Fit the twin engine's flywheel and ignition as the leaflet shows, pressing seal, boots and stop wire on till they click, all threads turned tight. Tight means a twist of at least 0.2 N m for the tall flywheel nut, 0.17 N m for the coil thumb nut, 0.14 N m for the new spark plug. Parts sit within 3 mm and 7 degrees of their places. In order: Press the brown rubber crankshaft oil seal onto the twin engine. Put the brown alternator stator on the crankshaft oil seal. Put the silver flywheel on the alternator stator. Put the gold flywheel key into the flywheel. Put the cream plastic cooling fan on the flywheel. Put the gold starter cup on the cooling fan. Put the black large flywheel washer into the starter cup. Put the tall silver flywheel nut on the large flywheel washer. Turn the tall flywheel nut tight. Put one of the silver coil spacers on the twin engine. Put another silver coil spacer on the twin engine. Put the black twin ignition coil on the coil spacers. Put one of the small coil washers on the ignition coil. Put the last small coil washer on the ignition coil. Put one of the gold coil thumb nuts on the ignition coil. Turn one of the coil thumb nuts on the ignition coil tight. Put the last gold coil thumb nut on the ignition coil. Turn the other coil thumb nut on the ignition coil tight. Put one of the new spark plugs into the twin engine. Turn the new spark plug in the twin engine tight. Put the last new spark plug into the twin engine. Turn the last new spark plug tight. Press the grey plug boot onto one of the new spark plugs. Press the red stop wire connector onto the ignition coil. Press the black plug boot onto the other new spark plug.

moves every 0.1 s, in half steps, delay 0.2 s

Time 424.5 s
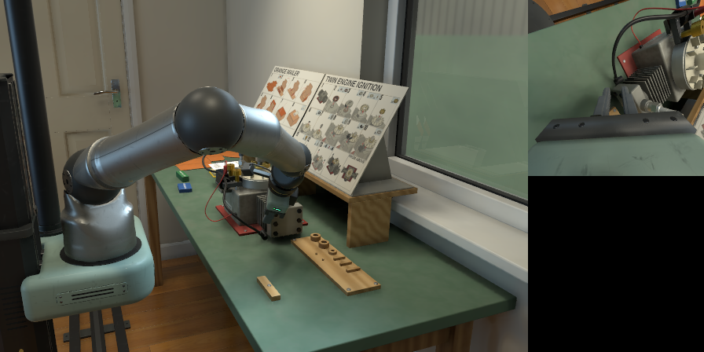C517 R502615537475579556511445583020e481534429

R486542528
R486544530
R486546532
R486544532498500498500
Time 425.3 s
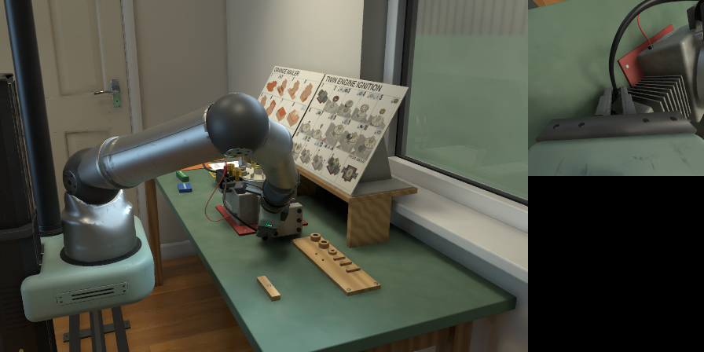C517 R497630548476580555510446584016e491537440

hold
hold
R500500500500500500484
hold
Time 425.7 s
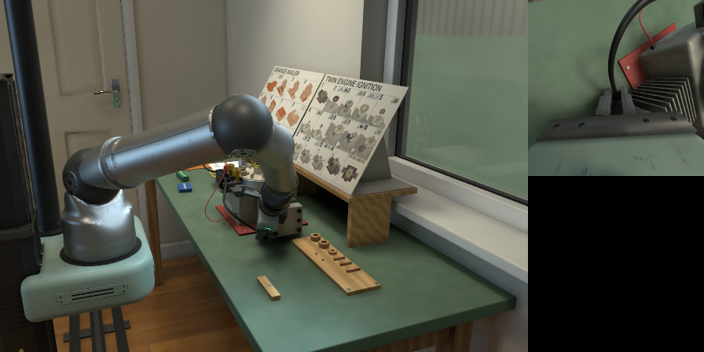C517 R497632549476580555510446584016e492538442

hold
hold
hold
hold
R490476496e488480496
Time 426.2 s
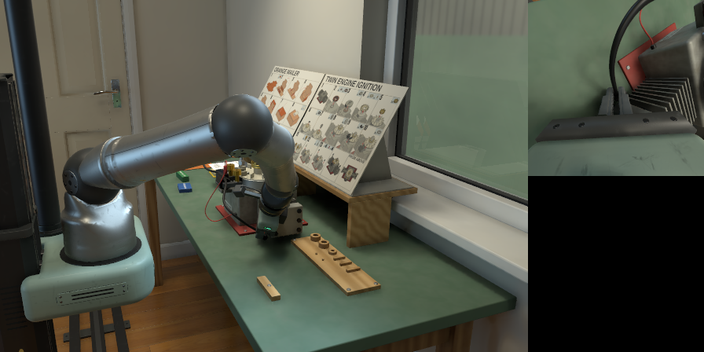C517 R497632549476580555510446584009e492538442

R482452492498498498500e476456496
R484440490484490488500
R488440492466482478500
R492438492448474466500e452364606
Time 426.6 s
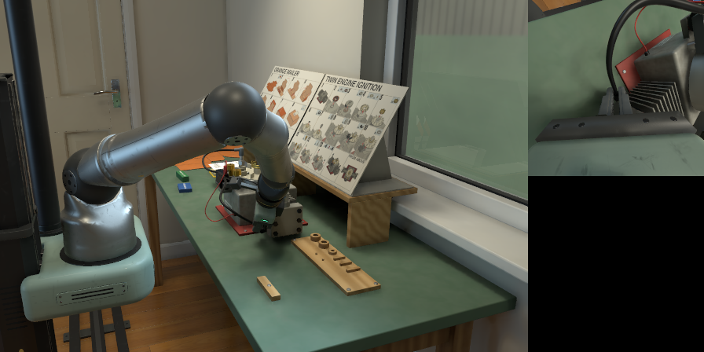C517 R494625548477582552508448585009e489533441

R498434488436470456500e436362634
R504430488432468450500
R506424490432466446500
R508422490436466442500
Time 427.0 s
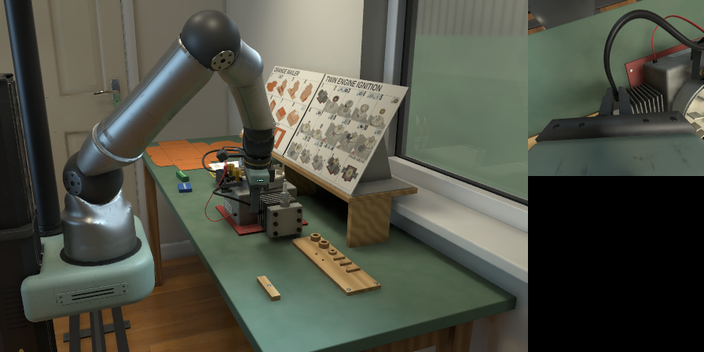C517 R493611546497599513480487597009e478505462

R514422494438466440500
R530428502440466438500
R546438512442468436500
R562450520446468434500
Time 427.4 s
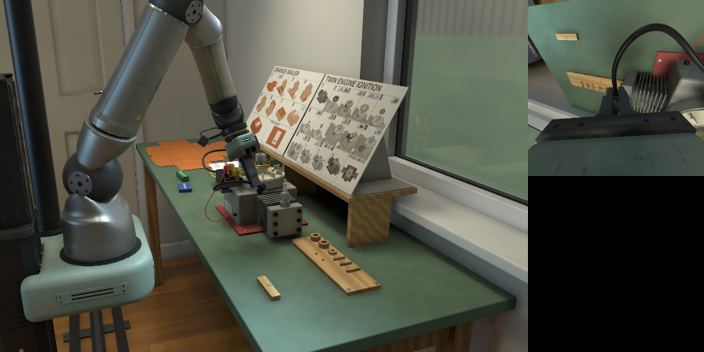C517 R496595544542587472463544582009e460488488

R568464528452468436500
R548494524468478456500e546546566
R522520514484488478500e542540542
R508520504494494492500
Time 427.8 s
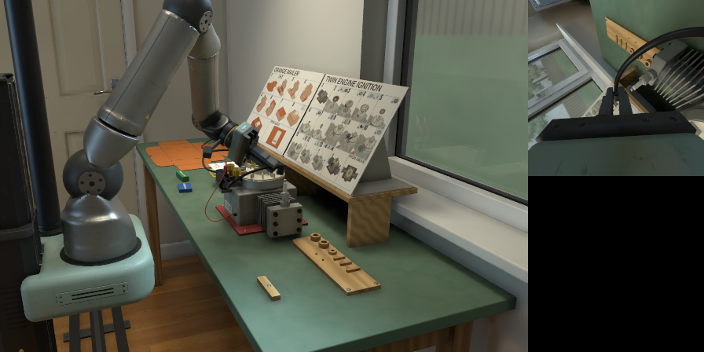C517 R509585548581545461478583551009e462492507

hold
hold
R500502500500500500500
hold
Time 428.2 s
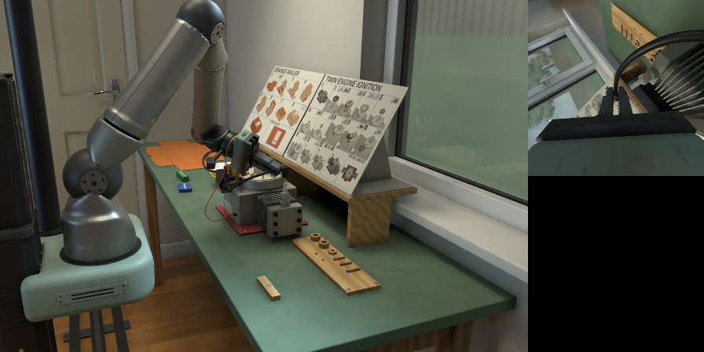C517 R510588550585538463481587546009e468498513

hold
R502502500
R502504500
R502512500
R500520500
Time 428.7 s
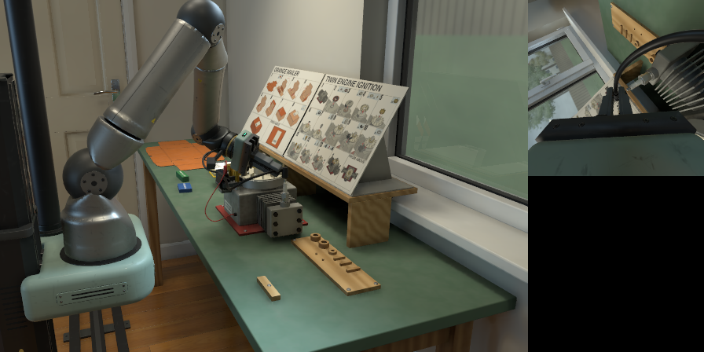C517 R510589550585538463482587546009e468498513

R500516500
hold
hold
hold
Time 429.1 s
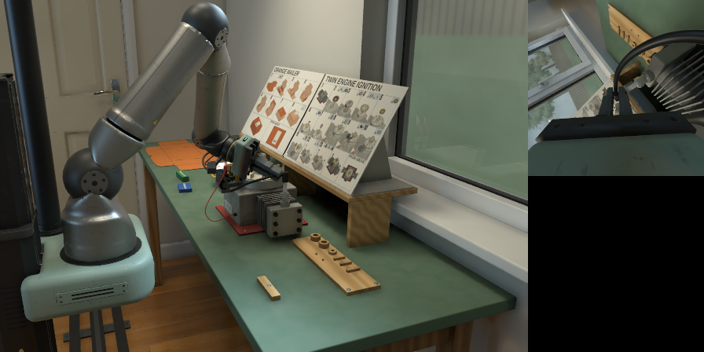C517 R510592550585538463482587546009e470500514

hold
R502502500
R502504502
R500502504
R496502502
R496502500500500500500
